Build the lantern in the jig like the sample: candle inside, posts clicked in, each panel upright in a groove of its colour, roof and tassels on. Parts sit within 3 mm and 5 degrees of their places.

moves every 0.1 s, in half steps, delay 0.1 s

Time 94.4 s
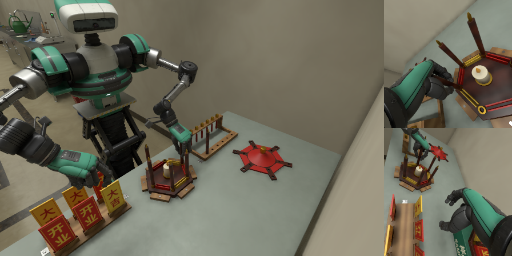C533 R427615348501600499598500521052t515513624i524580625m506581625r490540566l478539559e338582385 L488652425504600500420503560006t514467624i524445625m506446625r490457556l478458551e494592520

L499514504
L499504504e503494503
L499496504
L500494502
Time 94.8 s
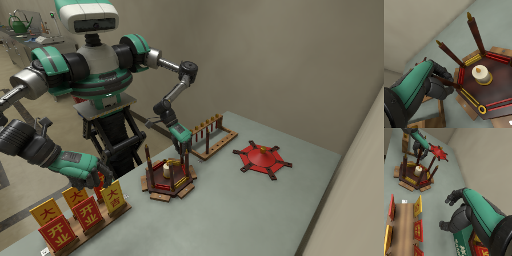C533 R428615348500600499598500521052t515513624i524580625m506581625r490540566l478539559e338582385 L488652425504600501420502560007t515467624i524445625m507446625r490457556l478458551e495591520

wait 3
L500498502t501485495i498508497m499508496
L500502502t500495499i499503499m500503499
Lt500501500i500499500m500499500
L500500502t500501500i500498500m500498500
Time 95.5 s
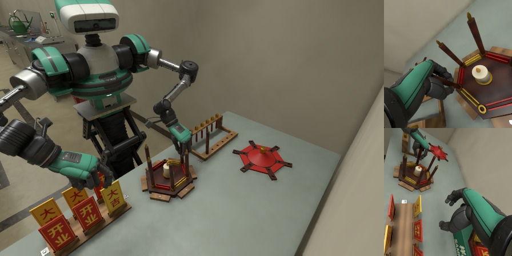C533 R428615348500600499598500521052t515513624i524580625m506581625r490540566l478539559e338582385 L488652425503600501420502561007t515467624i524444626m507445625r490457556l478458551e495591520

L500488502t500502500i500498500m500498500
L500470502t500502500i500498500m500497500
L500446502t500505500i500493500m500493500r500501501l500501501
L500428502t500510500i499488500m500486500r500502504l500500503
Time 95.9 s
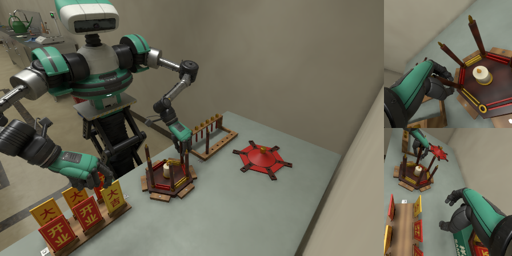C533 R428615348500600499598500521052t515513624i524580625m506581625r490540566l478539559e338582385 L488649425503600501420502560013t515470624i524441626m507443626r490457556l478458551e495590521

L498418500i499489500r500501503l500501503e508464500
L498420500t500504500r500501507l501502506e508462500
L502434500
L511452507500502502500m499499500l500500503
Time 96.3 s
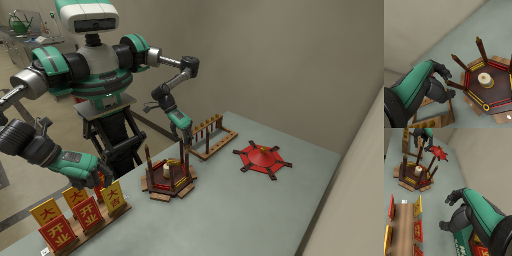C533 R428615348500600499598500521052t515513624i524580625m506581625r490540566l478539559e338582385 L488633425503600500420502561034t515478624i523429626m507429626r490459560l478460555e497583521

L530466521r500500502l501500502
L551476537500504502500r500500502
L572488554500506502500l501500501
L585498565500508502500l500500501e508486590
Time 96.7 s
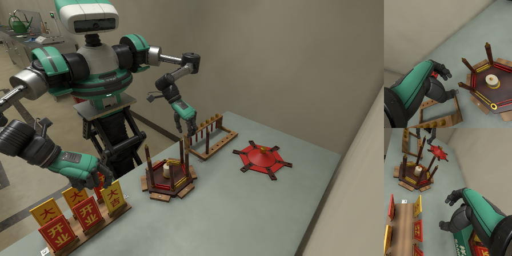C533 R428615348500600499598500521052t515513624i524580625m506581625r490540566l478539559e338582385 L494625429502600500421502562034t515478624i523429626m506428626r490460565l479461559e499580527

L591510567500508502500
L588522562500508502500
L567536548500506502500
L544544531500504502500
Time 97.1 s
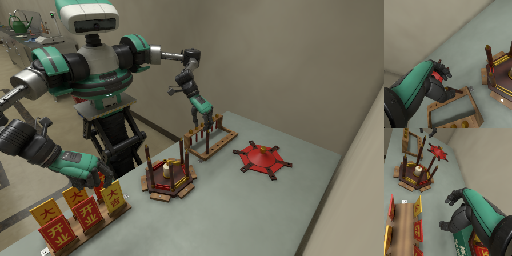C533 R428615348500600499598500521052t515513624i524580625m506581625r490540566l478539559e338582385 L512627442501600500425501566034t515478624i523429626m506428626r490459566l478461560e499579544

L521558515
L507572506
L500586500
L500588500e496526491
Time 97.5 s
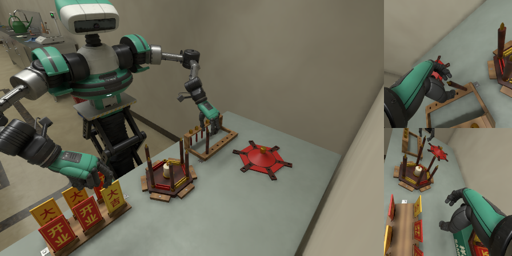C533 R428615348500600499598500521052t515513624i524580625m506581625r490540566l478539559e338582385 L518639446500600500426500568034t515478624i523429626m506428626r490459566l478461560e498582549

L500566500
L498538500
L500520500
L500514500
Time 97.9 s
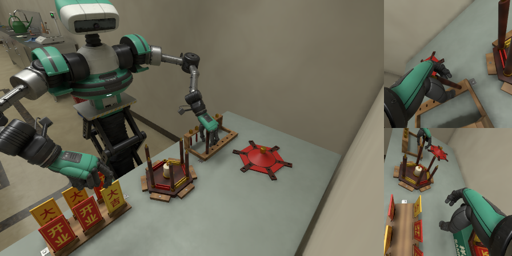C533 R428615348500600499598500521052t515513624i524580625m506581625r490540566l478539559e338582385 L517653446500600500426500568034t515478624i523429626m506428626r490459566l478461560e497587547

hold
hold
hold
hold
